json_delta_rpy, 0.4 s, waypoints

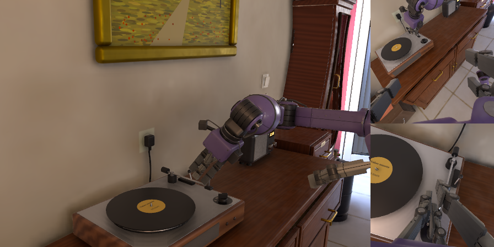R 701 -313 155, 41 -41 -82, -70 -71 0, 4. L 555 159 327, 4 -81 -58, -100 -5 0, 128. Camera 930 636 551, -18 -95 -24, -98 19 2

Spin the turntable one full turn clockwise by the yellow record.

{"right": {"position": {"x": 84.5, "y": 1.2, "z": 9.8}, "rotation": {"roll": -0.5, "pitch": -0.8, "yaw": 2.1}, "grip": 0.06}, "left": {"position": {"x": 0.4, "y": 0.3, "z": -0.2}}}
